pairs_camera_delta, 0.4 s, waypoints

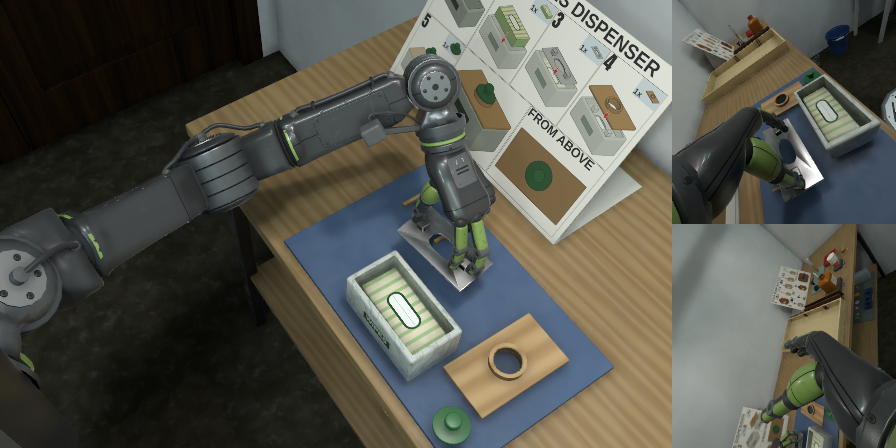R 72 203 480, 60 -64 47, 74 67 -4, 96, tips 15 -12 123, 21 106 124, 4 106 125, -13 107 122, -28 104 102. L 144 21 1036, -11 63 77, -56 -68 48, 83, tips 16 2 126, 23 -87 127, 6 -106 125, -10 -40 58, -21 -40 53. Base. Camera 1741, 0 -55 -83

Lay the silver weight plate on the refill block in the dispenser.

R: position x=+0 y=+0 z=+0 thumb thumb_x=+0 thumb_y=+0 thumb_z=+0 | L: position x=-36 y=+30 z=-55 rotation rx=-3.0 ry=-2.1 rz=+5.2 grip=-15 thumb thumb_x=-1 thumb_y=-17 thumb_z=+1 index index_x=+0 index_y=+0 index_z=+0 middle middle_x=+0 middle_y=+18 middle_z=+0 ring ring_x=+0 ring_y=-1 ring_z=-2 little little_x=+0 little_y=-1 little_z=-3
